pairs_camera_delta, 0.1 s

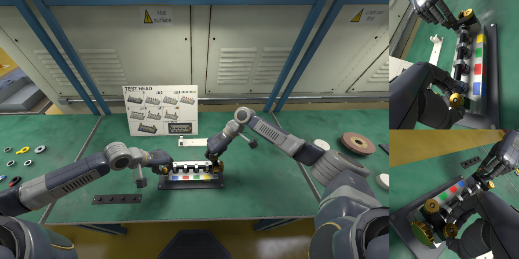R 98 129 668, 0 66 75, -92 30 -26, 16, tips 10 31 124, 24 63 125, 6 62 124, -10 40 61, -21 39 55. L -133 179 629, -1 65 76, -84 41 -36, 17, tips 16 -31 123, 23 -64 125, 5 -62 124, -10 -40 61, -21 -40 55. Base. Camera 709, 0 -66 -76

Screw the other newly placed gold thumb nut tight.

R: position x=+0 y=+0 z=-1 rotation rx=+0.2 ry=+13.4 rz=+15.4 grip=-15 thumb thumb_x=+10 thumb_y=+29 thumb_z=-12 index index_x=-3 index_y=-16 index_z=-5 middle middle_x=+0 middle_y=-13 middle_z=-5 ring ring_x=+0 ring_y=+0 ring_z=-3 little little_x=+0 little_y=+0 little_z=-2 | L: position x=+1 y=+0 z=+0 rotation rx=-0.1 ry=+13.7 rz=+15.4 grip=-15 thumb thumb_x=+3 thumb_y=-35 thumb_z=-16 index index_x=-3 index_y=+21 index_z=-8 middle middle_x=+0 middle_y=+17 middle_z=-8 ring ring_x=+0 ring_y=+0 ring_z=-2 little little_x=+0 little_y=+0 little_z=-2 | base forward=+0 left=+0 turn_left=+0.0
